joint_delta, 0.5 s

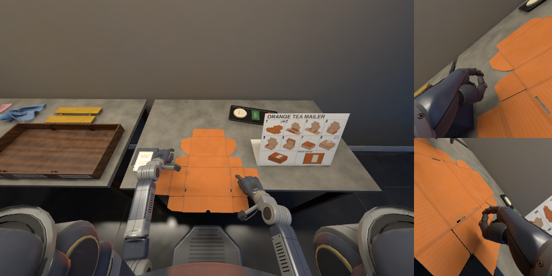R joints -4 -35 6 112 25 -30 -36, 341 -185 833, 24 -4 -97, 92 32 22, 0, tips 33 78 94, 29 110 122, 5 40 64, -9 37 59, -22 37 54. L joints 8 -5 -4 97 4 -43 -3, 484 208 842, 20 -2 -98, -98 -3 -20, 0, tips 32 -78 95, 29 -110 121, 5 -40 64, -10 -38 59, -22 -38 54. Torso joints 671. Base. Head 0 52. Camera 107 0 1525, 62 0 -78, 0 -100 0

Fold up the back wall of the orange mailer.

R256405588526734429302500t500500500i500499500m500499500r500500500l500500500 L547692553375722279462500t500500500i500500500m500499499r500500499l500500501 B500500500
